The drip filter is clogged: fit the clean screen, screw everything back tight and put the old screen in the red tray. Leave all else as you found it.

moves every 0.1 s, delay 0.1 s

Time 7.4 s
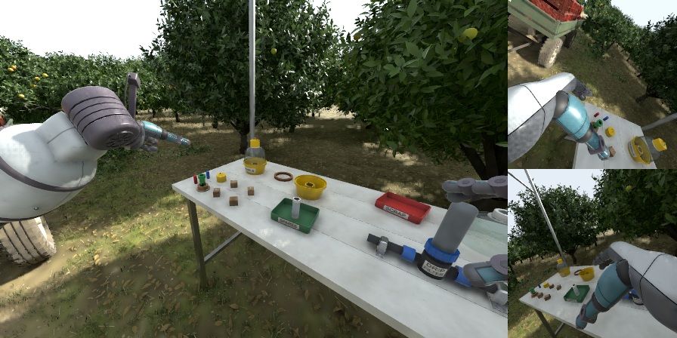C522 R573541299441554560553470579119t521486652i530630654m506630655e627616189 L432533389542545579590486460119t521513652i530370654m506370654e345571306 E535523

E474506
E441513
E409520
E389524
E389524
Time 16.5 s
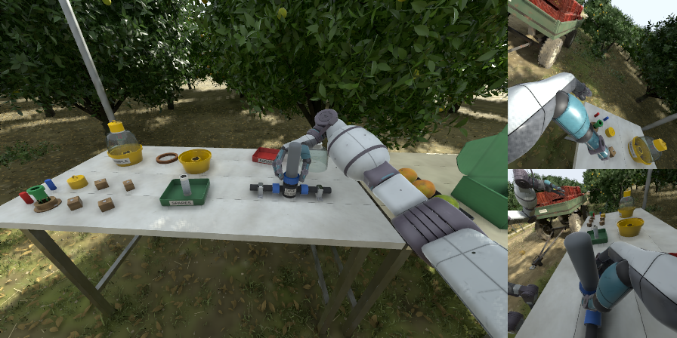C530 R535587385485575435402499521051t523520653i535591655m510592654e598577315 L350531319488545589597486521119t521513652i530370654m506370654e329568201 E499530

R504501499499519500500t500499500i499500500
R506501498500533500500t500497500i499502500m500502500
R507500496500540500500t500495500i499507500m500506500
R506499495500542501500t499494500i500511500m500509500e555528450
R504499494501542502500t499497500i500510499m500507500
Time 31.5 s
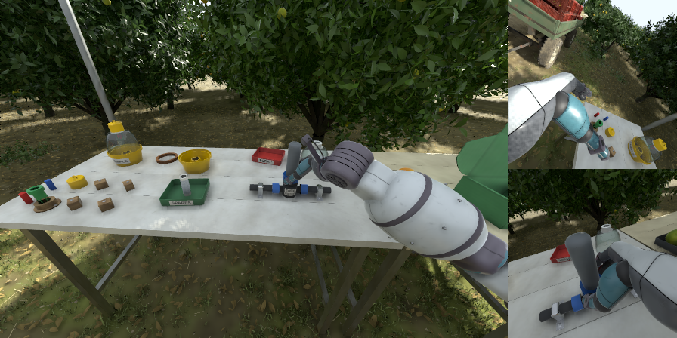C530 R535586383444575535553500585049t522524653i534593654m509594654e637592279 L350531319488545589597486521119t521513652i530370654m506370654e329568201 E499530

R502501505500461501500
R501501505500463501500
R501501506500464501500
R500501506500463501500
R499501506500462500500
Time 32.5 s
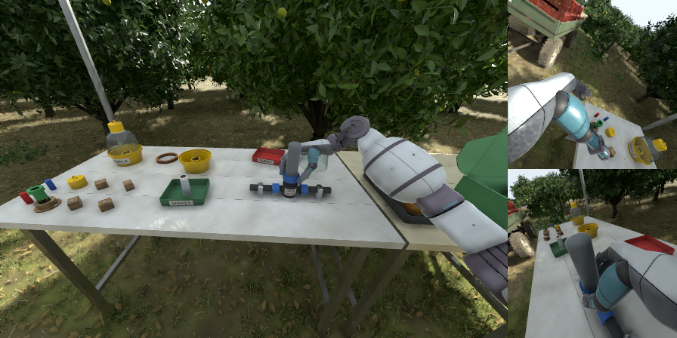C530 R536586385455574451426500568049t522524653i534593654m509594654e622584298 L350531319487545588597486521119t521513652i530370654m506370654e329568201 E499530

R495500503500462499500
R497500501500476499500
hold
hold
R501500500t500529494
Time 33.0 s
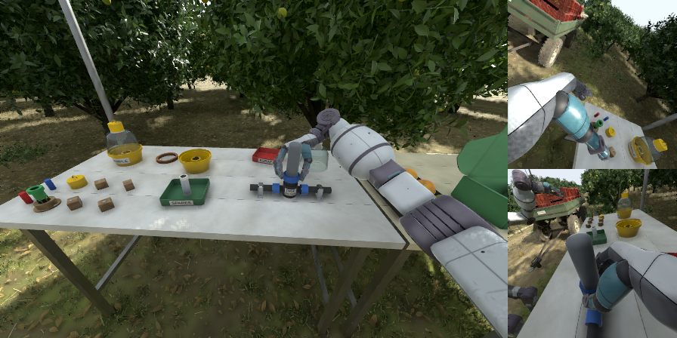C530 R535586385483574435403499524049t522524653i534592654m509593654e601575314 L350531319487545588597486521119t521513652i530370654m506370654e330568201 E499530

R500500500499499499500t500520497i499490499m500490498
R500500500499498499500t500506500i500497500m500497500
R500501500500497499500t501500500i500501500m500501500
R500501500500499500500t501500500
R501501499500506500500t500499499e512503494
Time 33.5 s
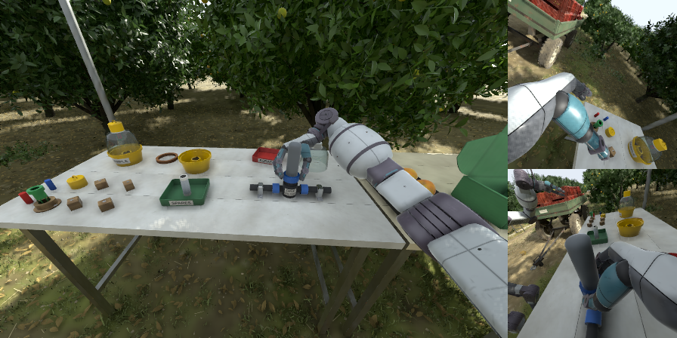C530 R535586385486574435402500521052t522522653i535594655m509594654e599574315 L350531319488545589597486521119t521513652i530370654m506370654e329568201 E499530

R503501499500520500500i500501500m500501500
R506500497500534500500t500498500i500503500m500503500
R506500496500541501500t500493500i500507500m500507500
R505499495501542502500i499506500e561520448
R504499495501542502500t499496500m500503500
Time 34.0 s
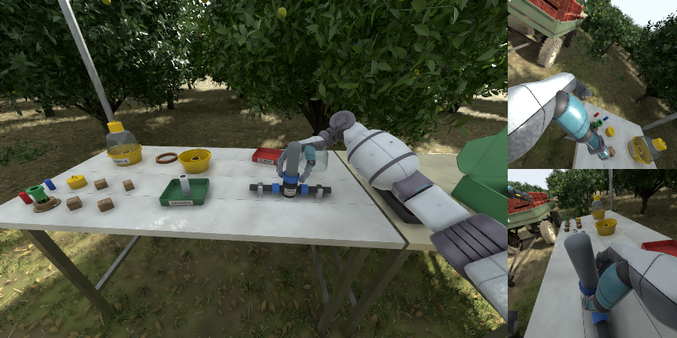C530 R535586385462575445418501558059t522518653i535597654m509598654e616581303 L350530319488545589597486520119t521513652i530370654m506370654e329568201 E499530

R503499494500542501500
R502500494500540501500
R501500493501538501500e532502462
R500500493501537501500e520510470
R499500494501537501500e511512479
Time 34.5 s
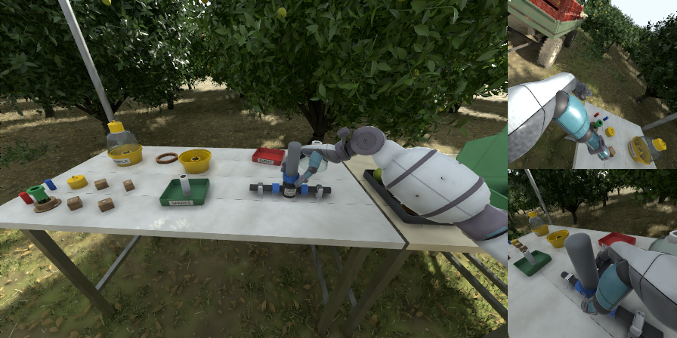C530 R536586384436575484476501597067t521514653i534601654m509601654e640584280 L350531319488545589597486520119t521513652i530370654m506370654e329568201 E499530

R499500495501537501500
R498499495501538501500
R497499495501540501500t500505500i500496500m500497500
R496499495500541500500t500508500i500493500m500493500
R496499497500534500500t500511500i500490500m500490500
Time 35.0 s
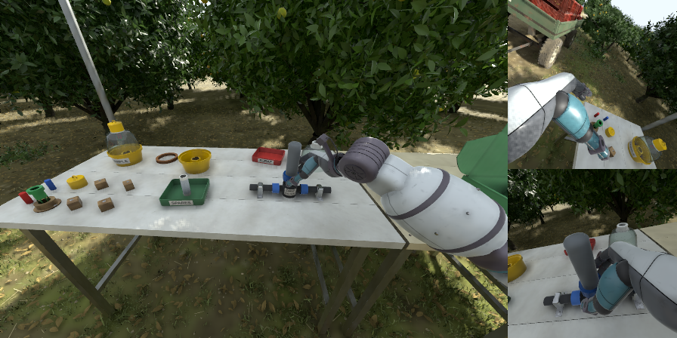C530 R536586383439574528542500591065t521515653i534600654m509601654e639591275 L350530319487545589597486521119t521513652i530370654m506370654e329568201 E499530

R497498499501521500500t500505500i500499500m500494500
Rt500505500i500498500m500499500e492501508
R500499500500500499500t502516497i499494499m500495498
R501500501499488499500t503527494i499488498m499490496
R502501504499473499500t503527494i499488498m499489497
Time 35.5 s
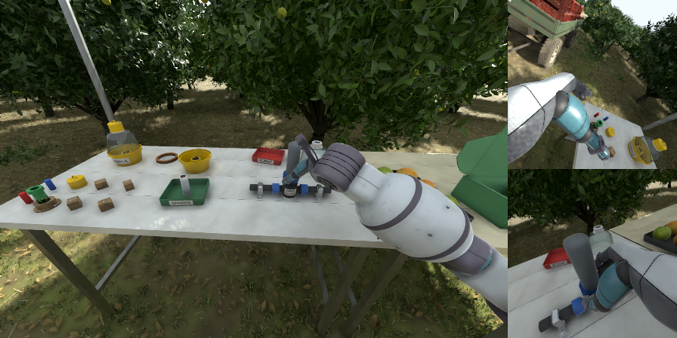C530 R535586383451574546568500573052t521522653i534594654m509594654e631596282 L350530319487545589597486521119t521513652i530370654m506370654e329568201 E499530

R503501505500463499500t503528494i499484498m500485497
R503501505500460500500m500486497e528478481
R502501506500461501500
R501501506500463501500
R500501506500463501500
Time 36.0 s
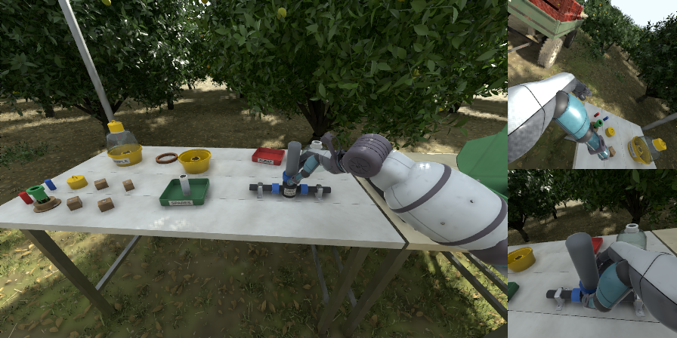C530 R535586384435575510516500599049t522524653i534593655m509593654e642587275 L350530319488545589597486521119t521513652i530370654m506370654e329568201 E499530

R499501506500463501500
R498501506499463501500
R498500506499461500500
R497500505500459500500
R496500505500458500500
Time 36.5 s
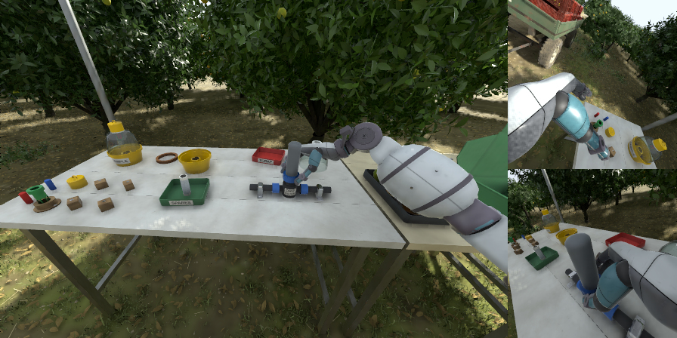C530 R536586385442575468452500588049t522524653i534593655m509593654e633585287 L350530319487545589597486521119t521513652i530370654m506370654e329568201 E499530

R495500504500458500500
R494500504499458499500
R494500503499460498500
R496500501500473499500t500529493i498485497
R498499500500488499500
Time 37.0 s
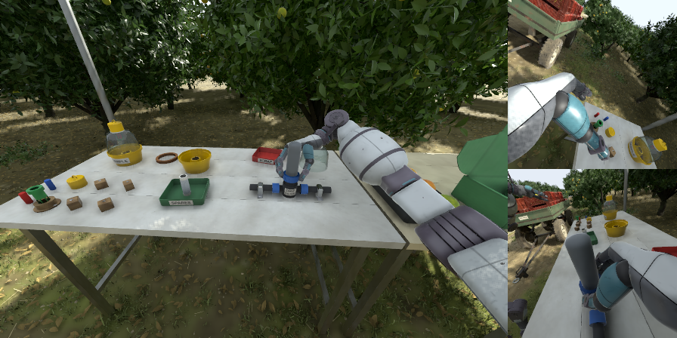C530 R535585385477574437406499533049t523524653i534593655m509593654e605577312 L350530319487545588597486521119t521513652i530370654m506370654e329568201 E499530

hold
hold
R500500500500498499500t501524495i499489498m500490498
R500501500500497499500t500509498i499496499m500496499
R500501500500499500500t500499500i499500500m500499500
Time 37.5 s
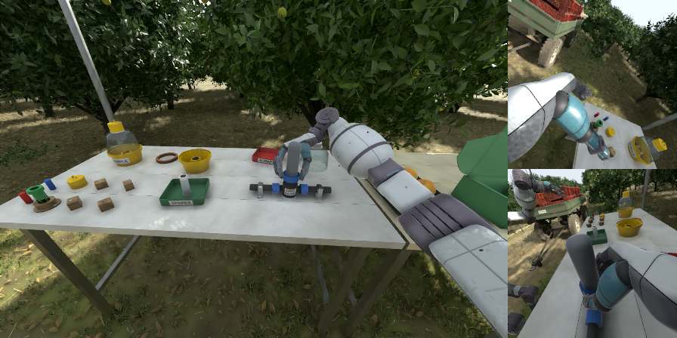C530 R535585385485574435403500522049t521523653i534593655m509593654e599574315 L350530319487545589597486521119t521513652i530370654m506370654e329568201 E499530

R501501500500505500500i500501500m500500499
R503501499500519500500t500499500m500501500e532513480
R506501498500533500500i500501500
R507500496500540501500t501499500i500503500m500503500
R505499495500542502500t501495500i500506500m500507500
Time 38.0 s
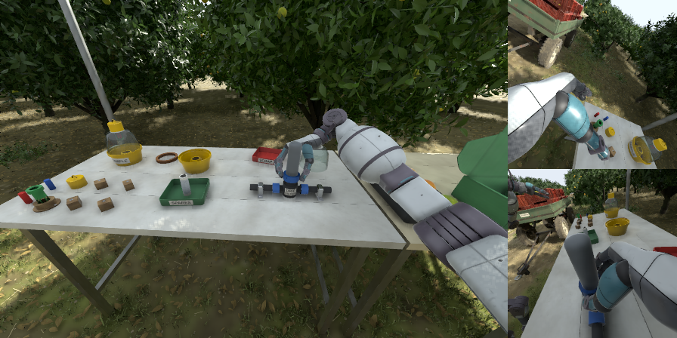C530 R535586385472575440410501544054t521520653i534595655m509595654e610578308 L350531319488545589597486521119t521513652i530370654m506370654e329568201 E499530

R504499494500542502500t500494500i500508500m500509500e557515447
R503500494501542501500i500505500m500505501
R503499494501541501500i500501500m500501501
R501499494501539502500m500498500
R500500494501537502500
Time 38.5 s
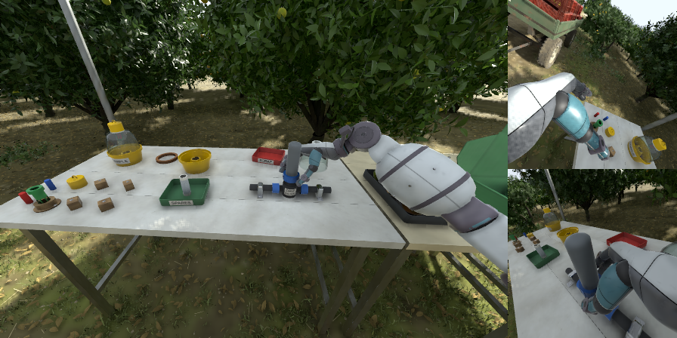C530 R536586384439575475463501593068t521515653i534602655m509603655e636584283 L350530319488545589597486520119t521514652i530370654m506370654e329568201 E499530

R499500494500535501500
R498500494500535501500
R498499495501536500500
R497500495501538500500t500503500i500498500m500498500
R497499495501540500500t500506500i500494500m500494500
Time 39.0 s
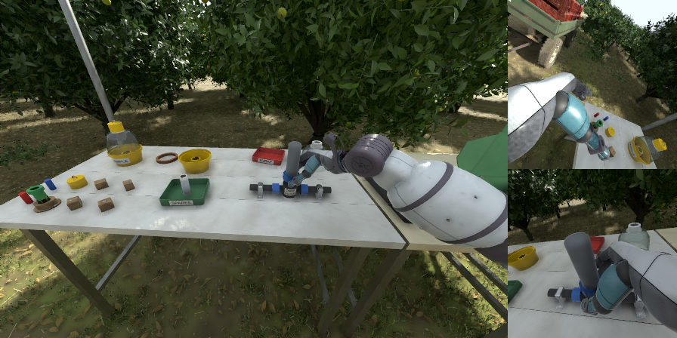C530 R536586383435575517526501597067t521514653i534601655m509601654e643585274 L350530319488545589597486521119t521514652i530370654m506370654e329568201 E499530

R496499496500537500500t500509500i500491500m500491500e468518527
R497498498500524500500t500511500i500489500m500490500e475510522
R498499500500511499500t500504500i499498500m500499500
R500500500500502499500t501512498i499495498m500495498
R501500501500493499500t502524495i499490498m500491497
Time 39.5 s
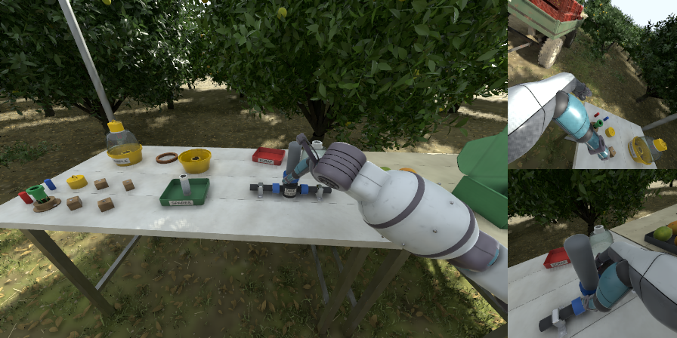C530 R535586383451574546569500573052t521521653i534593655m509594655e633592283 L350531319487545588597486521119t521513652i530370654m506370654e329568201 E499530

R502501503500478499500t503527494i499487497m500487496
R503501504500465500500t502529493i499484497m500485496e531480475
R504500505500461500500e530477478
R503500505500462501500e520479487
R501500505500463501500
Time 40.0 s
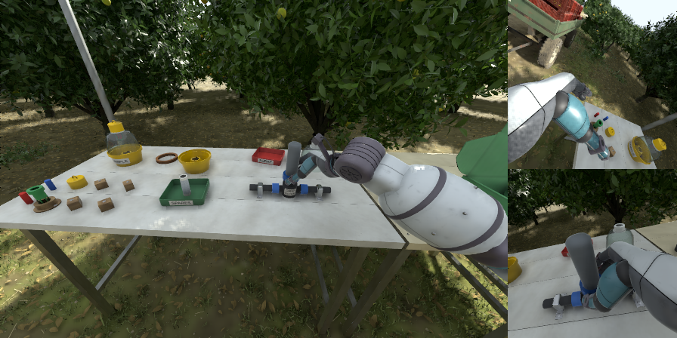C530 R535586383438575522534500594049t522524653i534593654m509594654e642586276 L350530319488545589597486521119t521514652i530370654m506370654e329568201 E499530

R501500505500465501500
R500500506500465501500
R499500506500465501500
R499500506500463500500
R498500506500461500500
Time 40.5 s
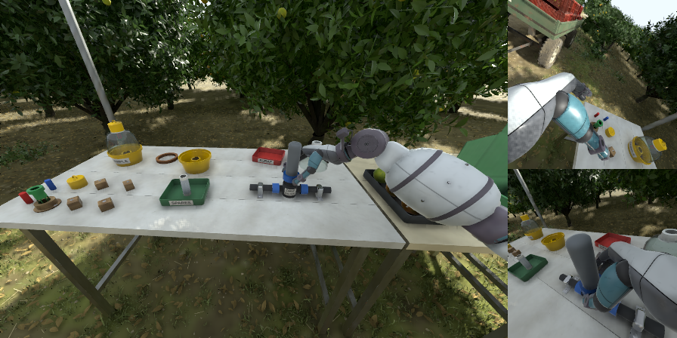C530 R536585384436575481472501596049t522524653i534593654m509594654e640582281 L350530319487545589597486521119t521514652i530370654m506370654e329568201 E499530

R497500505500459500500
R496500505500458500500
R495500504500458500500
R495500504500458499500
R495499503500464499500
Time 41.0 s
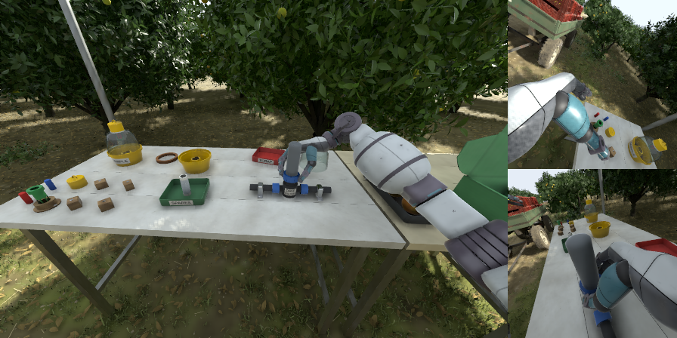C530 R535585385464574444416499554049t522524653i534593654m509593654e616580304 L350530319487545588597486521119t521514652i530370654m506370654e329568201 E499530

R497499501500480499500
R499499500500493499500
hold
hold
R501500500500498500500t500518497i499491499m500492498
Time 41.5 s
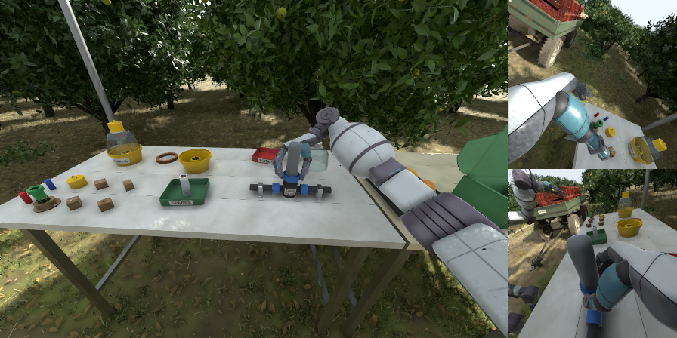C530 R535585385484575435403500523049t522523653i534592654m509593654e601573315 L350530319487545588597486521119t521514652i530370654m506370654e329568201 E499530

R501500501500497500500t500503500i500499500m500498500
R501500501500499500500t500499500i500501500m500500499
R501500500500505500500m500501500
R503501499500519500500t500499500e533512480
R505501498500533500500i500501500m500501500
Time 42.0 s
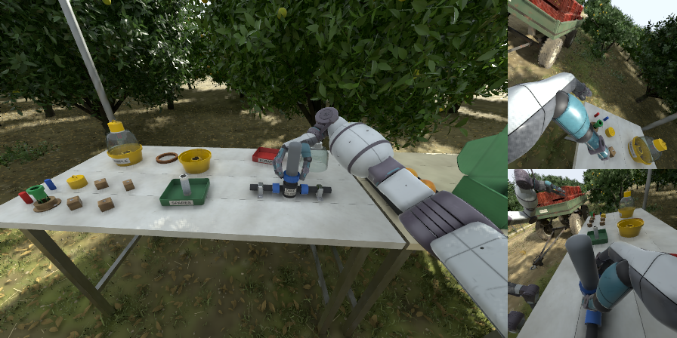C530 R535585385484575435403500523053t522521653i534594655m509595654e601573315 L350530319488545589597486521119t521514652i530370654m506370654e329568201 E499530

R507500496500540501500t500497500i500504500m500503500
R506499494500542502500t500494500i500508500m500507500
R504499494500542502500i499507500e558512447
R502500494500542501500i499503500
R502500494501540501500t500499500m500501500
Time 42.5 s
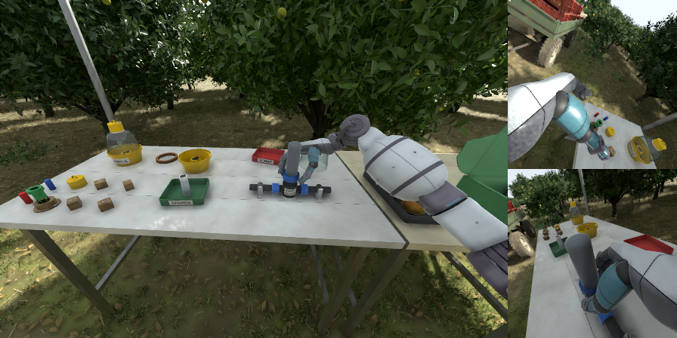C530 R536585385448575458437501578065t522516653i534601655m509601654e628582293 L350530319488545589597486520119t521514652i530370654m506370654e329568201 E499530

R501500494501538501500
R500500494501536501500e522504470
R499500494501535501500e510512479
R498501494500535501500
R498499495500536501500
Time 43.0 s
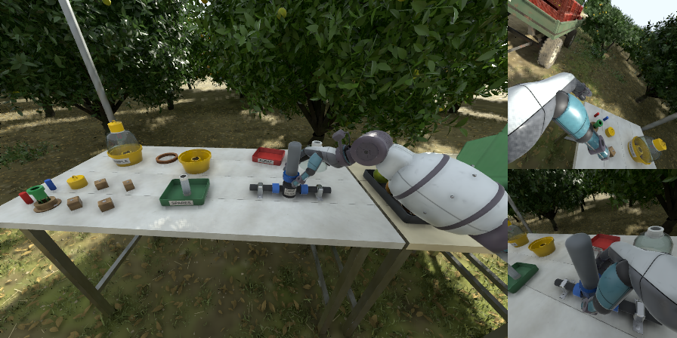C530 R536586384434575499499500600067t522514653i534601655m509602654e643583275 L350530319488545589597486521119t521514652i530370654m506370654e329568201 E499530

R497499495501537501500t500502500i500498500m500498500
R496499496501539500500t500506500i500494500m500495500
R496499496501538500500t500509500i500491500m500492500
R497498498501526500500t500511500i500490500m500490500
R498499499500512499500t500503500i500495500m500496500
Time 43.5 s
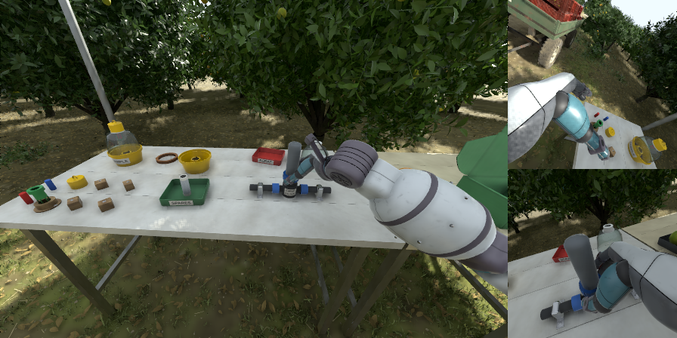C530 R536586383446574541561500579057t522520653i533596655m509597654e635592280 L350530319487545588597486521119t521514652i530370654m506370654e329568201 E499530

R499500500499502499500t500499500i500499500m500501500
R500501500500494499500t501511498i499495499m500496499e507494496
R501501502500480499500t502523495i499490498m500490497
R503501504499467499500t502529493i499486497m499486496
R504501505499460500500t502527494i499486497
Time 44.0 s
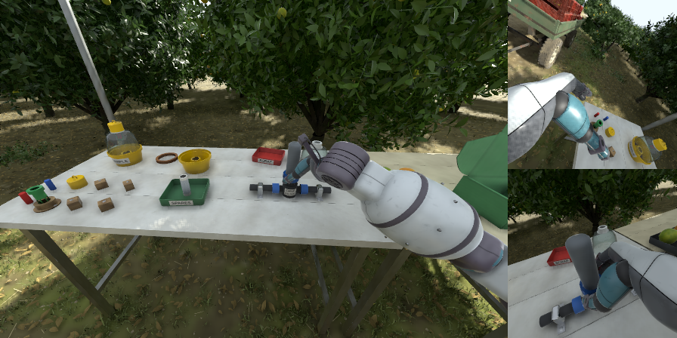C530 R535586383447575540559499580050t522524653i533593655m509594654e636591280 L350531319488545589597486521119t521513652i530370654m506370654e329568201 E499530

R503501505500460501500t502528494i499484497m499485497
R502501505500462501500
R501501505500464501500i498484497
R501501505500465501500
R500501506500465501500
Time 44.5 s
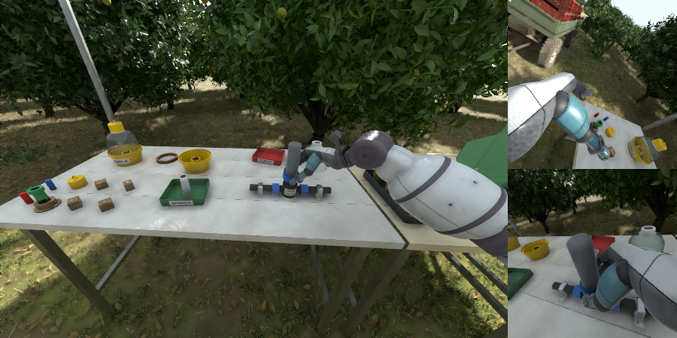C530 R536585384434575497496500600049t522524653i534593654m509594654e643583276 L350531319488545589597486521119t521514652i530370654m506370654e329568201 E499530

R499501506499464501500
R498500505499461500500
R497500505499459500500
R496500505500458500500
R496500504500458499500
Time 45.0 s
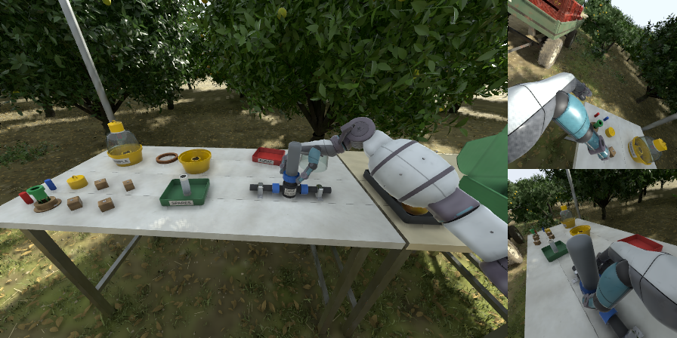C530 R536585385449574457435500576049t522524653i534592654m509593654e627584294 L350531319487545588597486521119t521514652i530370654m506370654e329568201 E499530

R495500504500458499500
R496500503499464499500e445472541
R498500502499480499500t500528493m500486496e469480523
hold
R501500500500499499500
